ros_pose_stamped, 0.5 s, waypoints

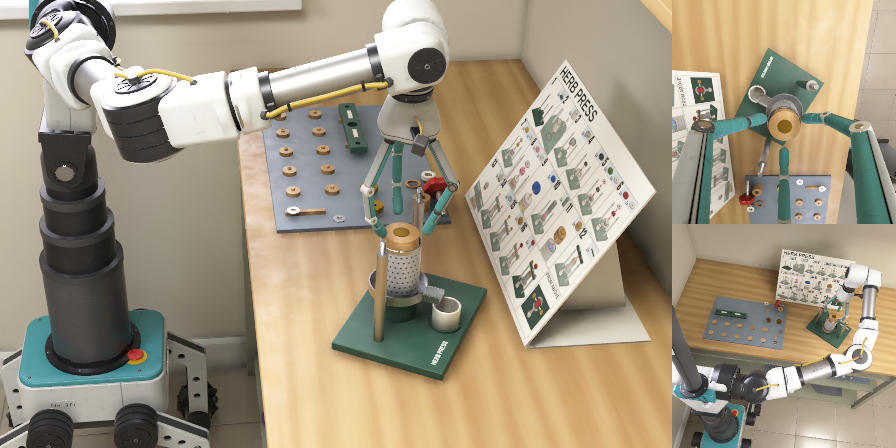R 535 -539 176, 0 0 -100, -87 50 0, 59, tips 0 -36 200, 31 18 199, -31 18 200. Base. Camera 272 -1814 1025, 11 83 -55, 99 -12 2
pose: {position: {x: 0.5355, y: -0.5395, z: 0.1759}, orientation: {x: -0.500, y: 0.866, z: 0.002, w: 0.000}}
gripper: {position: 0.0592}
thumb: {thumb_x: 0.0000, thumb_y: -0.0360, thumb_z: 0.1997}
index: {index_x: 0.0309, index_y: 0.0182, index_z: 0.1994}
middle: {middle_x: -0.0312, middle_y: 0.0183, middle_z: 0.1995}
base: {forward: 0.0000, left: 0.0000, turn_left: 0.000}

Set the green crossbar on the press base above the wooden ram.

pose: {position: {x: 0.5345, y: -0.4407, z: 0.2165}, orientation: {x: -0.544, y: 0.839, z: 0.002, w: 0.001}}
gripper: {position: 0.0595}
thumb: {thumb_x: 0.0000, thumb_y: -0.0356, thumb_z: 0.1998}
index: {index_x: 0.0308, index_y: 0.0184, index_z: 0.1994}
middle: {middle_x: -0.0313, middle_y: 0.0187, middle_z: 0.1996}
base: {forward: 0.0000, left: 0.0001, turn_left: 0.000}
